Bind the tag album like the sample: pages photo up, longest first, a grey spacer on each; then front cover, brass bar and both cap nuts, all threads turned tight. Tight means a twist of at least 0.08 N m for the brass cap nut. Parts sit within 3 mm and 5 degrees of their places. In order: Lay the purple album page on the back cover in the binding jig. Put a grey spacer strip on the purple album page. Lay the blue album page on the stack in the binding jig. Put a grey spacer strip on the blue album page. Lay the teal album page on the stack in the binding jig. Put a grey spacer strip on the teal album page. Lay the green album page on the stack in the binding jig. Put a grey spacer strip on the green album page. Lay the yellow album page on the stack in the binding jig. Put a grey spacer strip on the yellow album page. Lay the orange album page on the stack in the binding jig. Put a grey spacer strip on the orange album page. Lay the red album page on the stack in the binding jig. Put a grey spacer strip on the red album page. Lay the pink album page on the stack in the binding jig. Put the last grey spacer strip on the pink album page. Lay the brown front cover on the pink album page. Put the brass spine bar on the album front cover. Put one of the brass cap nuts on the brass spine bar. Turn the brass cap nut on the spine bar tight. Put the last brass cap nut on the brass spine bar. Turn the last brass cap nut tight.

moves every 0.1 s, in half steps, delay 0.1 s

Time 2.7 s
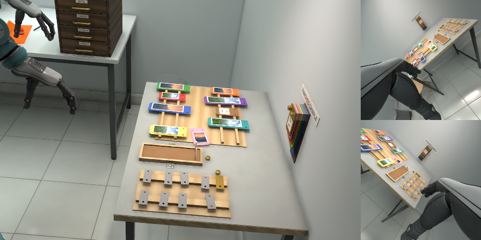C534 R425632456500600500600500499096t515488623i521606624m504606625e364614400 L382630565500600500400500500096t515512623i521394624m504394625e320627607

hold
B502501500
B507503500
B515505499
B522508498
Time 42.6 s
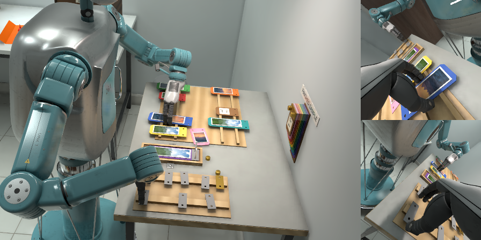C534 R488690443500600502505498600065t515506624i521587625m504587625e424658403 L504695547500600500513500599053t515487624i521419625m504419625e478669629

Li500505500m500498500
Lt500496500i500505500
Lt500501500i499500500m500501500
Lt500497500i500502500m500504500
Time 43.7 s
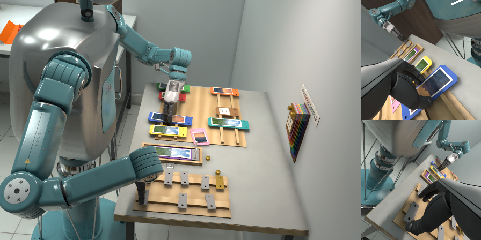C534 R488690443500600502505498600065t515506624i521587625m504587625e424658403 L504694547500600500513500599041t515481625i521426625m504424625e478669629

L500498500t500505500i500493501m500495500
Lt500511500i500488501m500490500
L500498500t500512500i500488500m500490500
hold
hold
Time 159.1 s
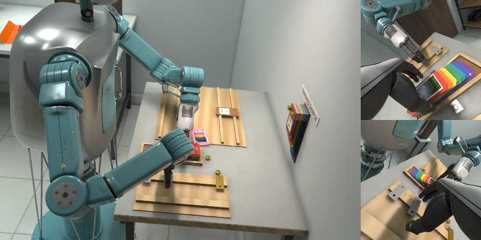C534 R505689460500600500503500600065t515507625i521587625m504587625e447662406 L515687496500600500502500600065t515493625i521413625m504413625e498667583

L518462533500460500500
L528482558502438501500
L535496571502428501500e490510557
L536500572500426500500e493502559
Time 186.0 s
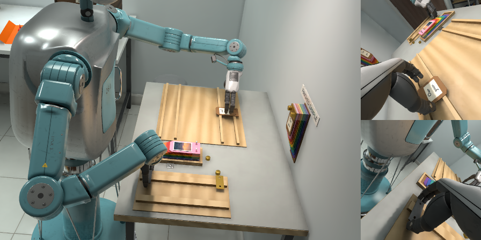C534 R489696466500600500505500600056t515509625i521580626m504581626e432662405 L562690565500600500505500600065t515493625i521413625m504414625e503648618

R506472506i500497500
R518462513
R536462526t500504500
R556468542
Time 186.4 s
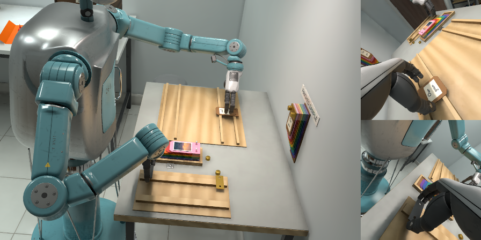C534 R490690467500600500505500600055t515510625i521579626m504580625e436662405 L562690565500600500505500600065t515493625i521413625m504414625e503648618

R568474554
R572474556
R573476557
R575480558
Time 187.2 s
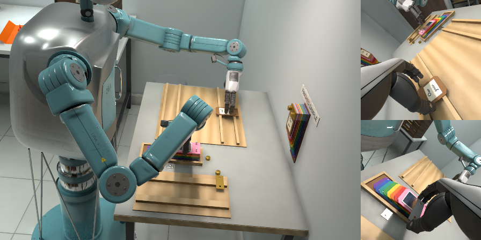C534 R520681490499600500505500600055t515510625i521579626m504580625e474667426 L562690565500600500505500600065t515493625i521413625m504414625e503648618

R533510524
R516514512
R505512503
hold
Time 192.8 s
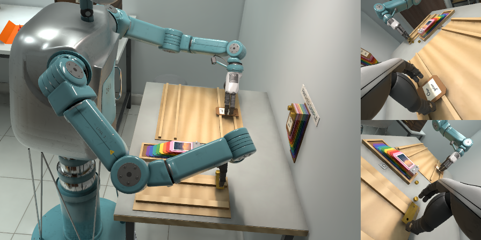C534 R545688463500600500505500600065t515507625i521587626m504586625e481659425 L562692565500600500505500600065t515493625i521413625m504414625e503648618

L502524501
L500512500
hold
hold
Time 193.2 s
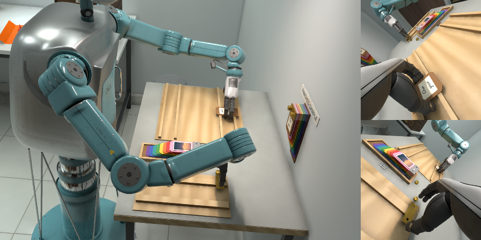C534 R545688463500600500505500600065t515507625i521587626m504586625e481659425 L562696565500600500505500600065t515493625i521413625m504414625e502650617

Lt500498500i500503500m500503500
Lt500496500i500505500m500505500
Lt500496500m500505500
Lt500496500i500505500m500505500
Lt500496500m500503500
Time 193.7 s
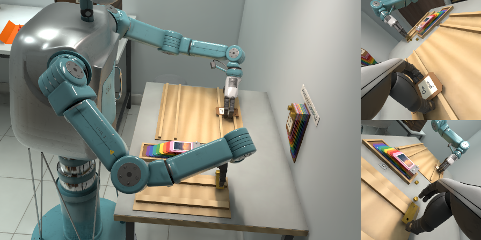C534 R545688463500600500505500600065t515507625i521587626m504586625e481659425 L562696565500600500505500600057t515490625i521418625m504418625e502650617

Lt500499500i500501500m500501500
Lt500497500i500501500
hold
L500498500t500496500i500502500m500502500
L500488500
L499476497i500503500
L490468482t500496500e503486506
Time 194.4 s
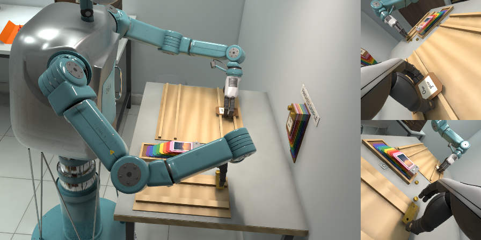C534 R545688463500600500505500600065t515507625i521587626m504586625e481659425 L562695565500600500505500600055t515490625i521419626m504419626e502650617

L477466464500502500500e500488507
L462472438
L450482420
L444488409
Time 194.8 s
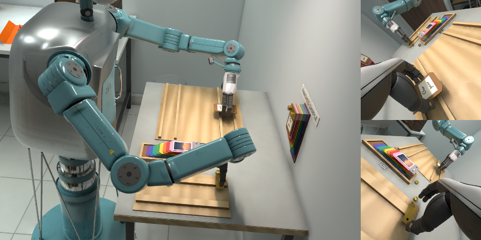C534 R545688463500600500505500600065t515507625i521587626m504586625e481658425 L557689557500600500506500600055t515490625i521420626m504419626e502648618

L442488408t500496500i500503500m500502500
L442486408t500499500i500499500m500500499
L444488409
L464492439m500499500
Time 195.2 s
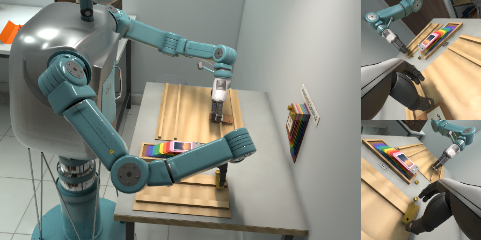C534 R545688463500600500505500600065t515507625i521587626m504586625e481658425 L545686538500600500506500600048t515485625i521423626m504422625e503651613

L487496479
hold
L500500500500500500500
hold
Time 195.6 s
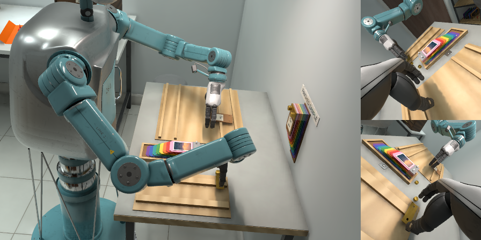C534 R545688463500600500505500600065t515507625i521587626m504586625e481658425 L540685530500600500506500600050t515485625i521421626m504420625e504652610

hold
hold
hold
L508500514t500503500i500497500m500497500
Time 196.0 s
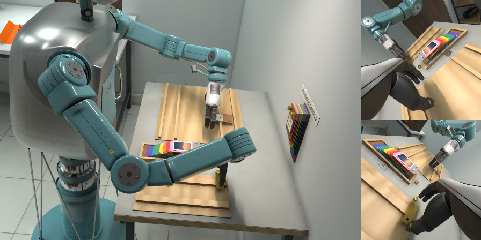C534 R545688463500600500505500600065t515507625i521587626m504586625e481658425 L540685530500600500506500600050t515485625i521421626m504420625e504652610

L518502529t500509500i500491500m500492500
L527504546t500510500i500490500m500491500
L534506557i500493500m500493500
L542506566
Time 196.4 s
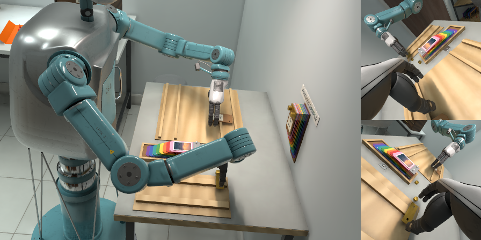C534 R545688463500600500505500600065t515507625i521587626m504586625e481658425 L544685537500600500506500600066t515493625i521412626m504413625e503651612

L545506573
L540508563
L530510548
L516514528
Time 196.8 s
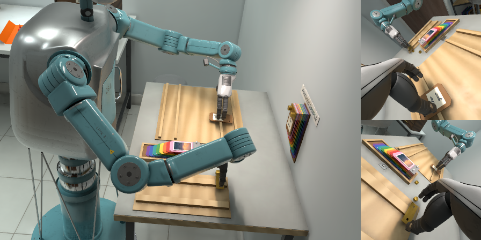C534 R545688463500600500505500600065t515507625i521587626m504586625e481658425 L553687551500600500506500600070t515496625i521411626m504411625e502650617

L507516511
L501512503
hold
hold
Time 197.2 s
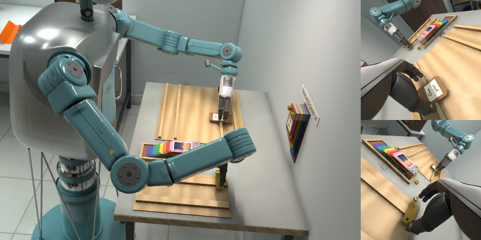C534 R545688463500600500505500600065t515507625i521587626m504586625e481658425 L554690554500600500506500600070t515496625i521411626m504411625e502650617

hold
L515504497500502500500
L527508497500506500500t500497500i500502500m500501500
L526522495500508500500t500499500i500501500m500502500
L518534497500506500500t500499500m500501500
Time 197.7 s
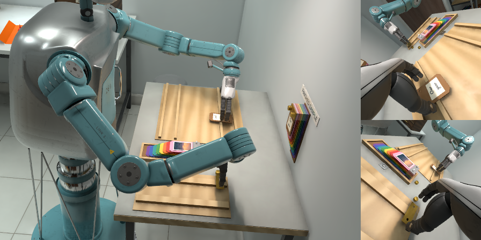C534 R545688463500600500505500600065t515507625i521587626m504586625e481658425 L557690553500600500508500600069t515495625i521411626m504411625e503650614

L510530499t500497500i500502500m500502500
L503518499t500499500i499500500m500501500
L500508500t500497500i500502500m500502500
Lt500499500i500501500m500501500
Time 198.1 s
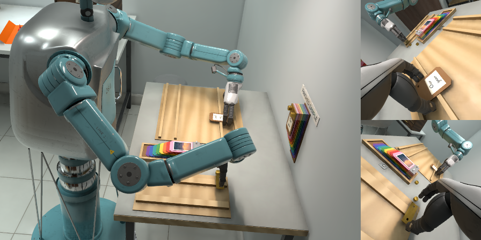C534 R545688463500600500505500600065t515507625i521587626m504586625e481658425 L560696553500600500510500599065t515493625i521413626m504413625e504651610

Lt500497500i500502500m500501500
Lt500501500i500500499m500499500
Lt500499500i500502500m500503500
Lt500496500i500505500m500505500
Lt500497500i500506501
Lt500496500i500505500m500505500
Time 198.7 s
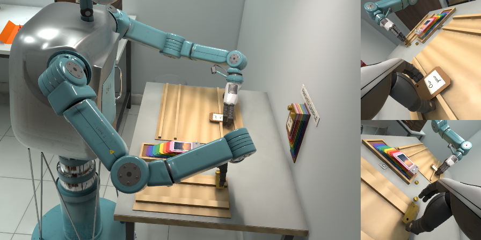C534 R545688463500600500505500600065t515507625i521587626m504586625e481658425 L560696553500600500510500599060t515491625i521416625m504416625e504651611

Lt500500499i500500499m500501500
Lt500497500i500501500
Li500501500
L500498500t500495500i500503500m500502500
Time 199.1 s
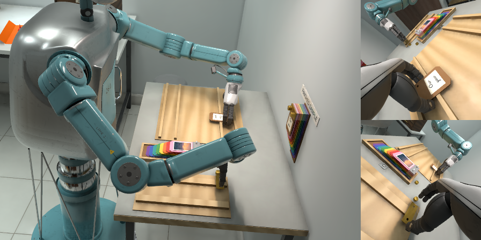C534 R545688463500600500505500600065t515507625i521587626m504586625e481658425 L560696553500600500510500599056t516490624i521418625m504418626e504651611

L500496500
L500492500
L500488500
L500484500
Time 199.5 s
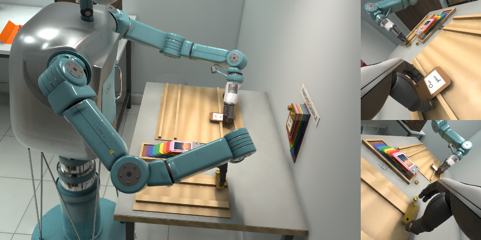C534 R545688463500600500505500600065t515507625i521587626m504586625e481658425 L560695553500600500510500599055t515489625i521419625m504419626e504650611

L500482500
L500488500
hold
hold
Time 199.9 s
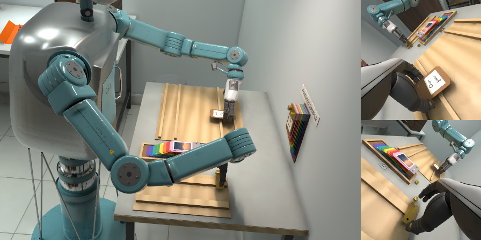C534 R545688463500600500505500600065t515507625i521587626m504586625e481658425 L560692553500600500510500599055t515489624i521419625m504419626e505649611

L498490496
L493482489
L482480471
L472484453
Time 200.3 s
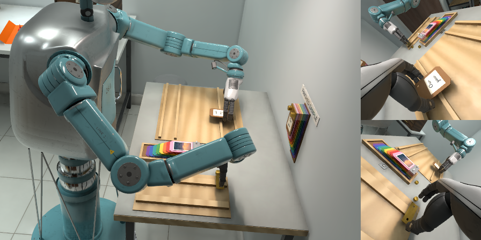C534 R545688463500600500505500600065t515507625i521587626m504586625e481658425 L559690552500600500510500599055t515489624i521419625m504419626e505649611

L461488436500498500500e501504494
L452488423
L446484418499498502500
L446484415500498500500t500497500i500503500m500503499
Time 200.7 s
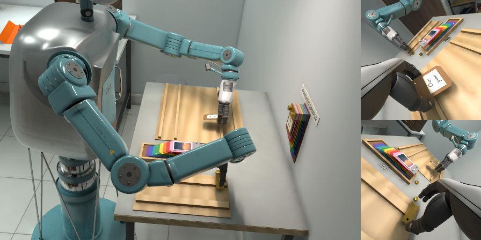C534 R545688463500600500505500600065t515507625i521587626m504586625e481659425 L551687539500600500509500600052t516486624i521420625m504420626e505650610

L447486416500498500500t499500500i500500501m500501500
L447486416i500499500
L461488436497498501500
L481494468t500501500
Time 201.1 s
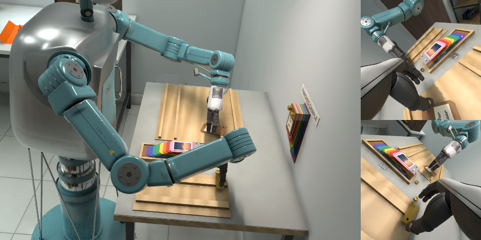C534 R545688463500600500505500600065t515507625i521587626m504586625e481659425 L540684520500600501508499600049t515485624i521421626m504421625e507651602

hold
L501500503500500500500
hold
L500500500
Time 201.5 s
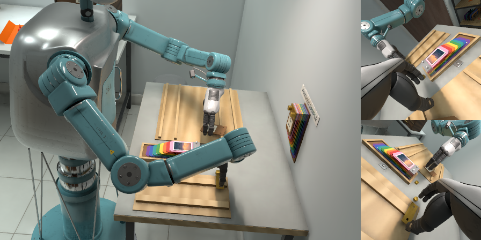C534 R545688463500600500505500600065t515507625i521587626m504586625e481659425 L537683517500600500507500600050t515486624i521421625m504421626e507652600

L500500500t500502500i500499500m500498500
L504502509501506498500
L507504520500512496500
L513506533500516493500
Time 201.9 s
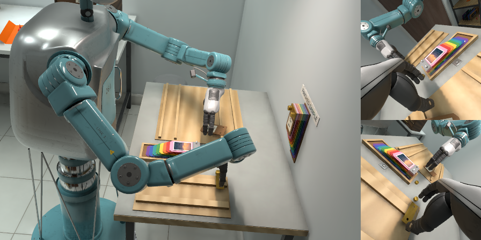C534 R545688463500600500505500600065t515507625i521587626m504586625e481659425 L538683518501600500510500599052t515487624i521420625m504419626e507652600

L516510544501518491500
L520512553502518492500
L523514560501518494500
L521516552500518493500
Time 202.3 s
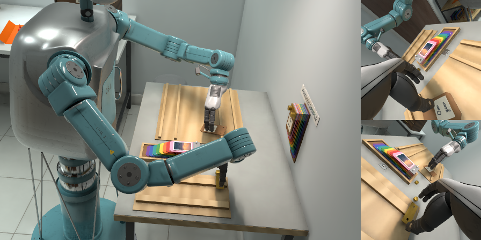C534 R545688463500600500505500600065t515507625i521587626m504586625e481659425 L542686528507600500523498597053t515487624i521420625m504419626e506651605

L515520539500516493500
L507520523501514494500
L503516511500514496500
L501510503499510497500
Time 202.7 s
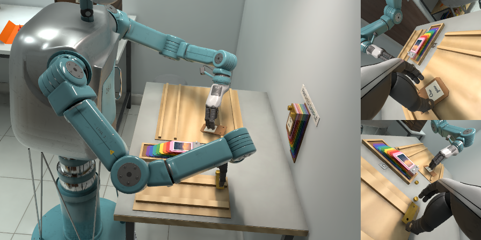C534 R545688463500600500505500600065t515507625i521587626m504586625e481659425 L545689535512599499534497594053t515487624i521420625m504419626e504652609

hold
hold
hold
L501510498501498498500t500499500m500501500
L502518497504498498500
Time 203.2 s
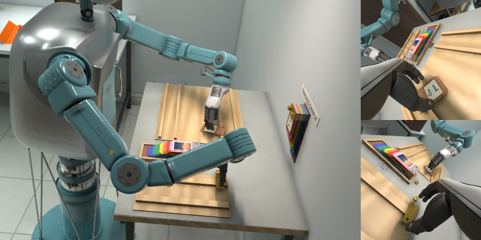C534 R545688463500600500505500600065t515507625i521587626m504586625e481659425 L545691535512599498537497593053t515487624i521420625m504419626e504652609

L503520499
L503518499
L502514501
L500510500
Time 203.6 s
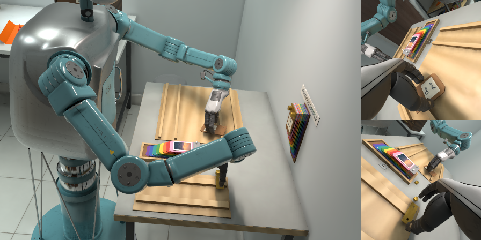C534 R545688463500600500505500600065t515507625i521587626m504586625e481659425 L545695535513599500536495593052t515487624i521420625m504420626e504654608

hold
L500502500
Lt500497500i500503500
Lt500495500i500505500
Lt501500500
Lt500497500i500501500m500502500
Lt501494500i500502500m500503500
Lt500493499i500503499m500503499
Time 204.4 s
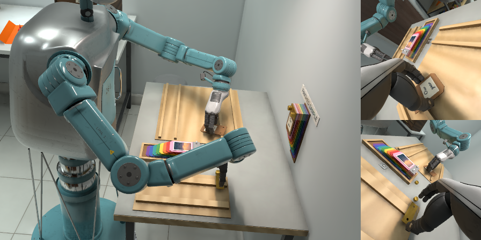C534 R545688463500600500505500600065t515507625i521587626m504586625e481659425 L545695535513599500536495593049t515486624i521422625m504420626e504654608

Lt500493499i500504500m500503499
Lt500494499i500504500m500504499
Lt500494500i500504500m500504500
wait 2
L502502501
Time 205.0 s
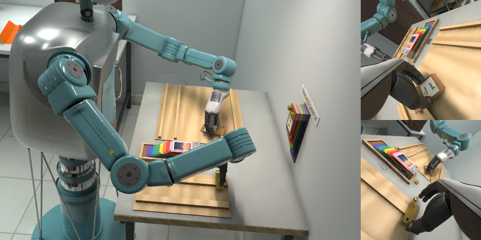C534 R545688463500600500505500600065t515507625i521587626m504586625e481659425 L545695535513599500536496593041t515480625i521425625m504423625e504654608

L502498501
L502496501
L500490500
L498484499
L500482500
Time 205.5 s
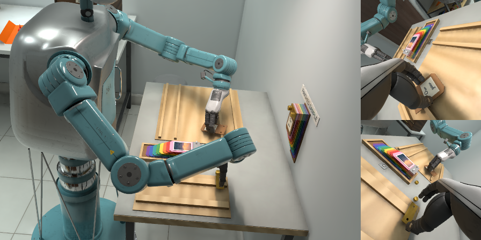C534 R545688463500600500505500600065t515507625i521587626m504586625e481659425 L545694535513599500536495593041t515480625i521425625m504423625e504654608

L500488500
hold
hold
hold
L501492498500498500500
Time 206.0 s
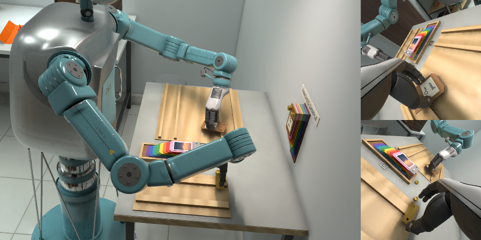C534 R545688463500600500505500600065t515507625i521587626m504586625e481659425 L545692535513599500536495593041t515480625i521425625m504423625e504653608

L499482497499496502500
L495474493500492504500
L488472484500490504500
L480476467500490504500
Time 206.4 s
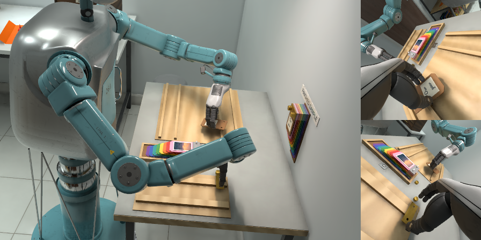C534 R545688463500600500505500600065t515507625i521587626m504586625e481659425 L545687534511599500532496595041t515480625i521425625m504423625e505652608

L472482456500490504500
L467484450500490504500
L465484449498490503500
L464484447498490503500e508496479
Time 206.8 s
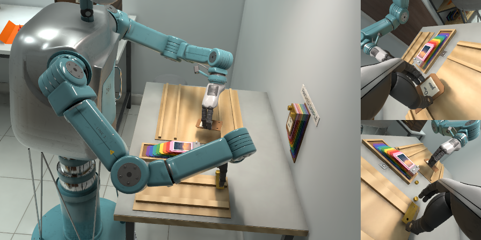C534 R545688463500600500505500600065t515507625i521587626m504586625e481659425 L538683525508600501525497597041t515480625i521425625m504423625e506651605

L466486448500490504500e508496475
L464488447498490503500
L463492448498490503500
L463496448498490503500
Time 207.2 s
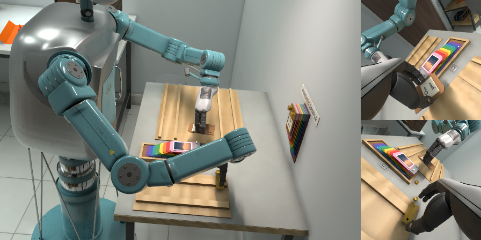C534 R545688463500600500505500600065t515507625i521587626m504586625e481659425 L531680513506600500518499598041t515480625i521425625m504423625e507651599

L466498448498490503500
L468500449498490503500
L469500454500490504500
L472502461498490503500
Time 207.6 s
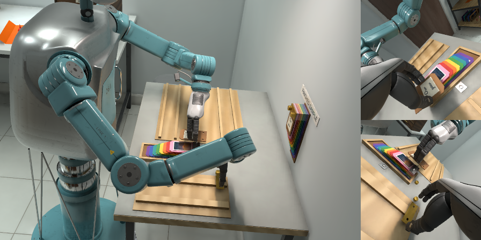C534 R545688463500600500505500600065t515507625i521587626m504586625e481659425 L523680502503600500510500600041t515480625i521425625m504423625e508653592

L479502469498492503500
L486508480
L494510490499498502500
L498508496
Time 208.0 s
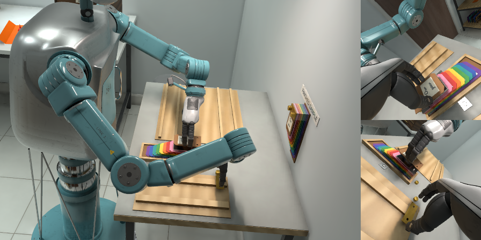C534 R545688463500600500505500600065t515507625i521587626m504586625e481659425 L519681496501600499505501600041t515480625i521425625m504423625e507654587

hold
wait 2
L502502501
L501504503
L501506503
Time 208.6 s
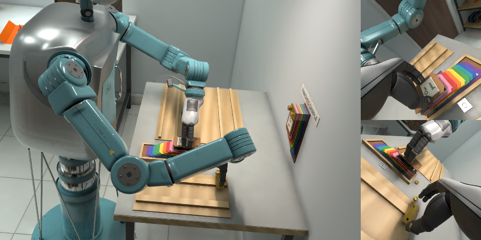C534 R545688463500600500505500600065t515507625i521587626m504586625e481659425 L519682496501600499505501600041t515480625i521425625m504423625e507655587

L500506500
hold
hold
hold
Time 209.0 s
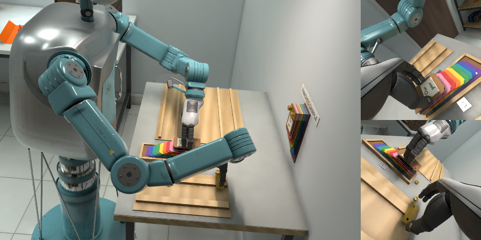C534 R545688463500600500505500600065t515507625i521587626m504586625e481659425 L519683496501600499505501600041t515480625i521425625m504423625e506655587

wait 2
L500502500
L500504500
L502506501
L502506501
hold
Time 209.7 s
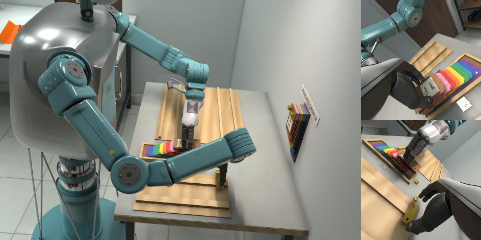C534 R545688463500600500505500600065t515507625i521587626m504586625e481659425 L519684496501600499505501600041t515480625i521425625m504423625e506656587

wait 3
L498502499
L498504499
L498508499
L500510500
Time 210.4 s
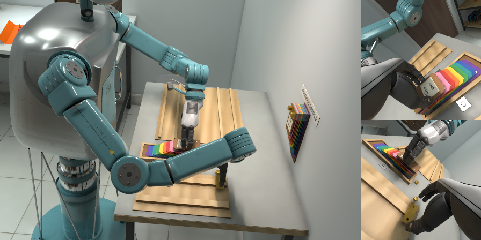C534 R545688463500600500505500600065t515507625i521587626m504586625e481659425 L519685496501600499505501600041t515480625i521425625m504423625e506656587

L499510502
Lt500499499i500499500m500500499
L500502500t500507500i500493500m500495500
Lt500512500i500488500m500491500
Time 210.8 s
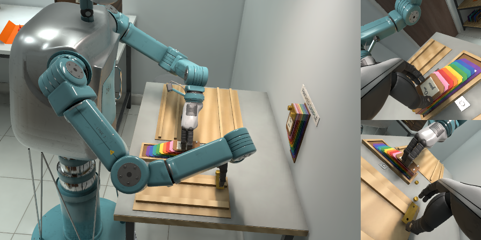C534 R545688463500600500505500600065t515507625i521587626m504586625e481659425 L519686496501600499505501600041t515480624i521425625m504423625e506657587

Lt500513500
Lt500511500m500495500
Lt500504500
hold
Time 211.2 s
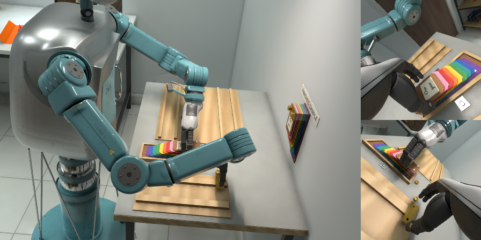C534 R545688463500600500505500600065t515507625i521587626m504586625e481659425 L519686496501600499505501600064t515493624i521414625m504414625e506657587

L500496500t500499500
L500482500
L500466504
L497462529
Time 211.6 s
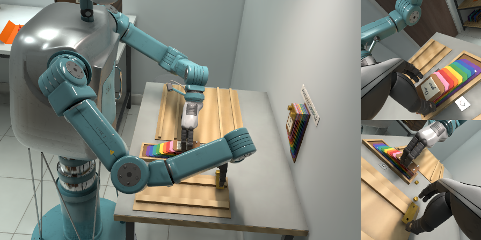C534 R545688463500600500505500600065t515507625i521587626m504586625e481659425 L519685496501600499505501600065t515494624i521414625m504414625e506656587

L497466556
L495474580
L492480593
L491486599502500501500
